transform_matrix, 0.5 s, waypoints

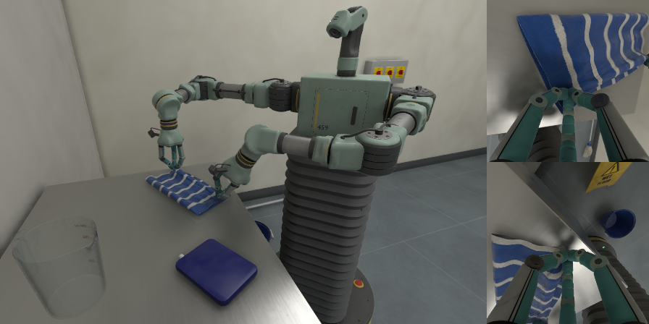R 312 -549 25, 0 0 -100, -87 50 0, 0, tips 0 -7 146, 6 3 146, -10 5 146. L 403 -292 16, 0 -54 -84, 0 -84 54, 0, tips 0 6 146, 4 -2 146, -6 -2 146. Camera 1023 77 446, -83 -39 -41, -42 91 0
right matrix: -0.496 -0.868 -0.003 0.312 -0.868 0.496 0.001 -0.549 0.001 0.003 -1.000 0.025; gripper: 0.000; thumb: 0.000 -0.007 0.146; index: 0.006 0.003 0.146; middle: -0.010 0.005 0.146
left matrix: 1.000 -0.004 0.001 0.403 -0.003 -0.844 -0.536 -0.292 0.003 0.536 -0.844 0.016; gripper: 0.000; thumb: 0.000 0.006 0.146; index: 0.004 -0.002 0.146; middle: -0.006 -0.002 0.146

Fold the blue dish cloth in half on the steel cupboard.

right matrix: -0.496 -0.868 -0.003 0.302 -0.868 0.496 0.001 -0.550 0.001 0.003 -1.000 0.058; gripper: 0.019; thumb: 0.000 -0.018 0.147; index: 0.015 0.009 0.147; middle: -0.016 0.009 0.147
left matrix: 1.000 -0.001 0.001 0.404 -0.001 -0.847 -0.531 -0.290 0.001 0.531 -0.847 0.013; gripper: 0.033; thumb: 0.000 -0.019 0.130; index: -0.026 0.015 0.120; middle: 0.023 0.013 0.121
